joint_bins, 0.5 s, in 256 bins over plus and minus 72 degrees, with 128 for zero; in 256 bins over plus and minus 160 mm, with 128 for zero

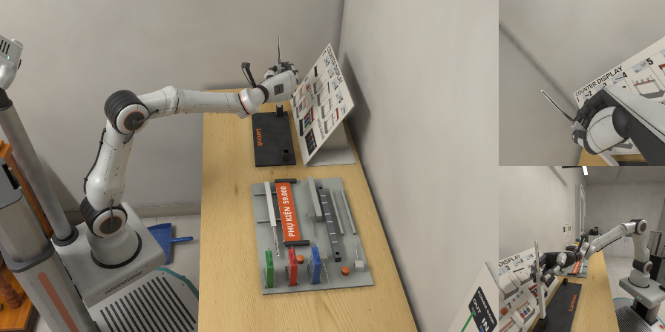R joints 2 19 96 122 28 -63, 858 113 238, 57 79 -23, 82 -57 6, 10, tips 22 51 176, 34 83 178, 9 82 177, -15 61 79, -31 60 73. Torso joints 350. Base. Camera -112 -1056 1168, 42 60 -68, 80 -60 -3

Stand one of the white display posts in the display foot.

128 130 129 132 130 123 0 128 128 128 128 128 128 128 128 128 128 128 128 128 128 128 128 128 128 128
